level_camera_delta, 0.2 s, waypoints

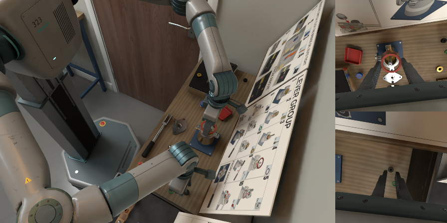R 68 833 219, 10 99 -6, -47 0 -88, 24. L 168 765 446, -1 100 1, -47 0 -88, 63. Base. Camera 903, 0 83 56, 100 0 0

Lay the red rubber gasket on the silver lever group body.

R500500500 L502521500499500499496 B500500500
